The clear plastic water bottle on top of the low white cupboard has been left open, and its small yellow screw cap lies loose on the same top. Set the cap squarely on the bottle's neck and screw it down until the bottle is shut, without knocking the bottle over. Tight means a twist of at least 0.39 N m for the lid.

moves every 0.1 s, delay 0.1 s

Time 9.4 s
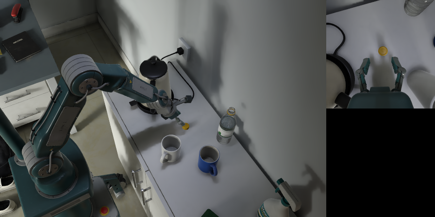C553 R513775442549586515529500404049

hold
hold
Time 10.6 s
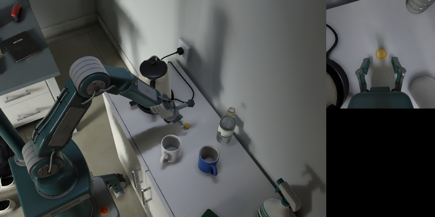C553 R517783442549586515529500404049

R507512500
R503504500
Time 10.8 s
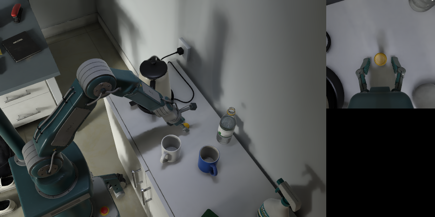C553 R519787442549586515528500404044

hold
hold
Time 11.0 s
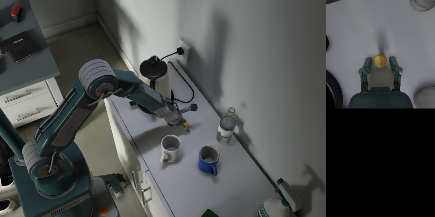C553 R519787442549586515528501404040

R499498499500500500460
hold
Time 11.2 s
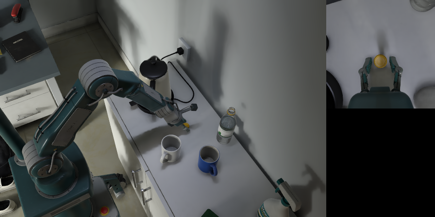C553 R519787442549586515528500404038

hold
hold
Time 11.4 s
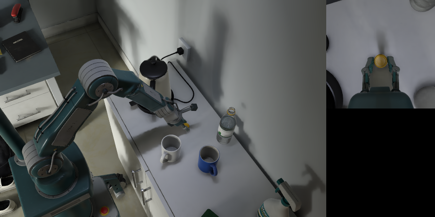C553 R519787442549586515528500404031

R500497499
R501487499
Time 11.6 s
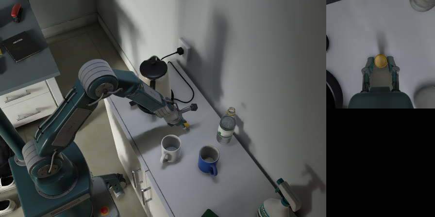C553 R519787442549586515528500404030

R502476498500501500500
R502467498500503500500
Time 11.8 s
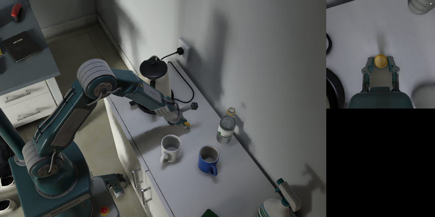C553 R520784442550586515528500404030

R503458498500503500500
R503450498500503500500
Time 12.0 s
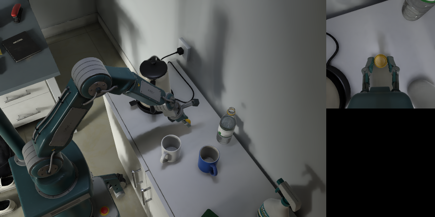C553 R520777442550586514526500403030

R504446497500504500500
R505447497500504500500
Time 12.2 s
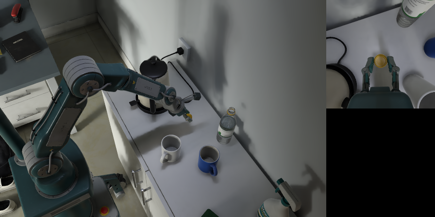C553 R521766441550586513524500403030

R508448496500505500500
R513449493500505500500
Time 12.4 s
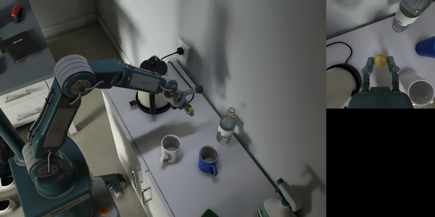C553 R522754441550586511521500402030

R520452490500505500500
R527458486500506500500
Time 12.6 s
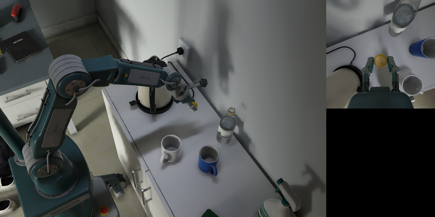C553 R526744440551586509517500401030

R535467483500506500500
R541476480500505500500
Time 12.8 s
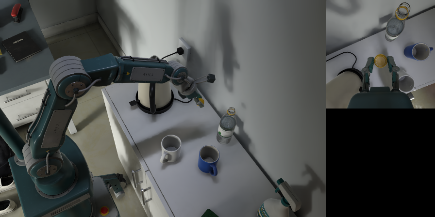C553 R532735437551586507512501401030

R543485479500505499500
R540492480500505499500
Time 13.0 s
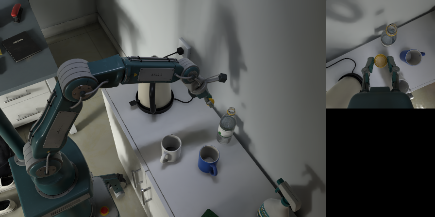C553 R542731433551586505509501400030

R531497485500504499500
R520498490
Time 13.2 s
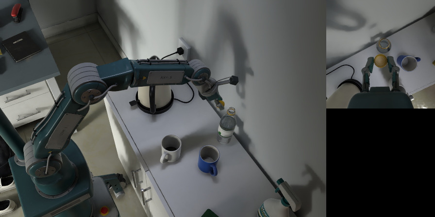C553 R551730428551586503505501400030

R510499495
R503499497
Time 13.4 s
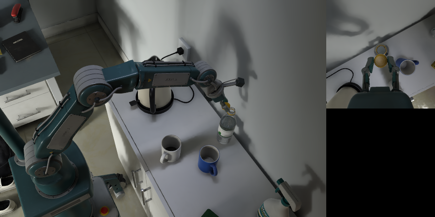C553 R554730427552586503504500400030

hold
hold
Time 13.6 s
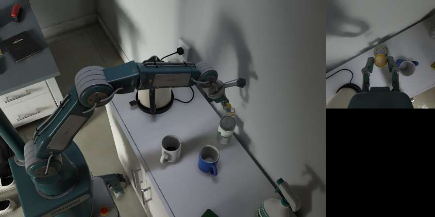C553 R554730427552586503504500400030

R499498500
hold
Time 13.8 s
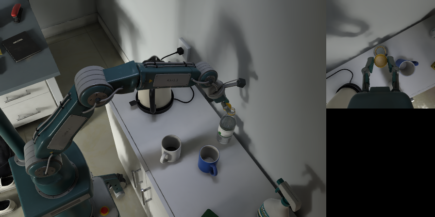C553 R554730427552585503504500400030

hold
R504502499500501493500
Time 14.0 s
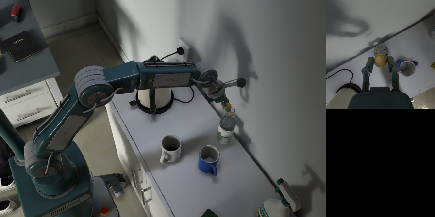C553 R554730427552585503504500400030

R508505499500501487500
R508506500500500488500
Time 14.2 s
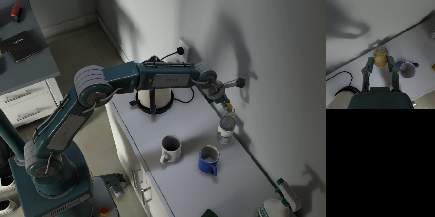C553 R556731427557582502503500400030

R506505501500499492500
R504504500500500496500
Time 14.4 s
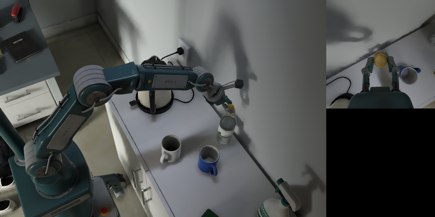C553 R557733427564577502504500400030

R502501500
R502499500
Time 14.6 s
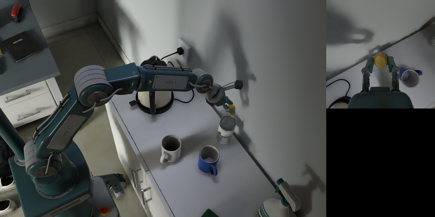C553 R558734427565576502504500400030

R503499499500500501500
R502501499500500505500
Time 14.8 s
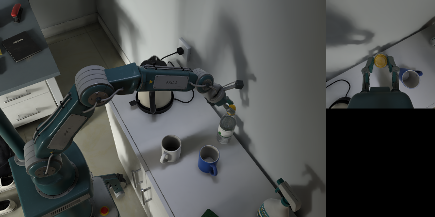C553 R559734428565576502503500400030

R501501499500500509500
R500500499500500511500
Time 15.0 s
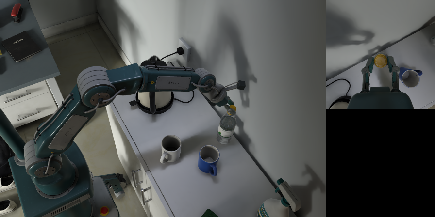C553 R559735428561579502503500400030

R499501499500500510500
R499500499500500506500
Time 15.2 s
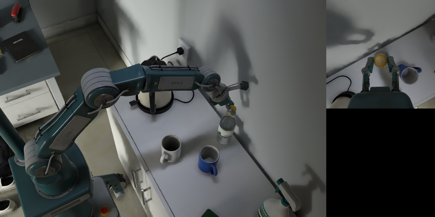C553 R559735428555584502503500400030

hold
hold
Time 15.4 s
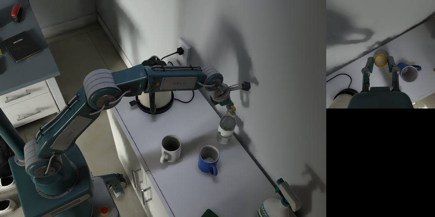C553 R559736427552586502504500400030

R499497499500500500500
hold
